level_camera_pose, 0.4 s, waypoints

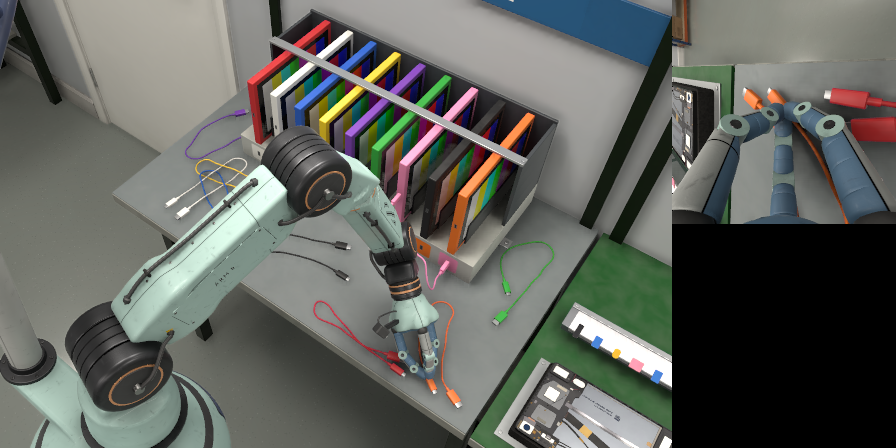R 165 1185 573, 26 68 -68, -23 73 64, 0, tips 0 -7 148, 6 3 149, -5 2 149. Base. Camera 1205, -1 79 62, 100 1 0
R541796393526568432477573564000t500500500i500500500m500500500 B500500500

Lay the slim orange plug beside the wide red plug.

R538790401535568436468574560000t500510495i487494493m512494493
